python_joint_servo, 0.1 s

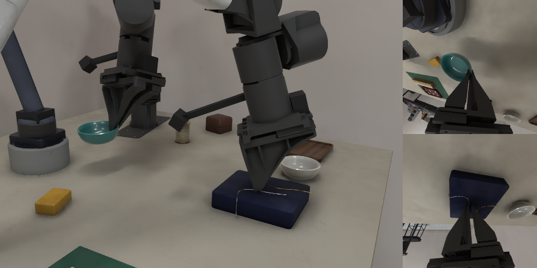R joints 41 32 82 50 99 28, 393 -19 38, 30 6 -95, -20 98 0, 8. L joints 66 -13 127 45 84 38, 126 45 78, 5 -35 -93, 49 82 -29, 4. Camera 462 -525 267, -28 91 -30, 95 30 3
right.servo_j([0.715, 0.552, 1.437, 0.877, 1.727, 0.492])
right.gripper.move(0.008)
left.servo_j([1.150, -0.225, 2.221, 0.793, 1.471, 0.662])
left.gripper.move(0.004)

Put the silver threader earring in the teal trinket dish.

right.servo_j([0.715, 0.550, 1.451, 0.865, 1.726, 0.492])
right.gripper.move(0.000)
left.servo_j([1.151, -0.226, 2.220, 0.792, 1.473, 0.666])
left.gripper.move(0.000)
